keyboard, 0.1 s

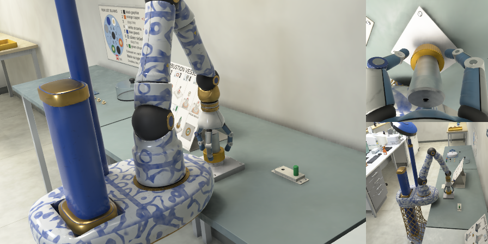R 27 646 1405, -2 100 1, 72 2 -70, 81, tips 0 -49 147, 42 24 147, -42 24 147. Base. Camera 715, -4 35 93, 99 12 0

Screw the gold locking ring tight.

> q11
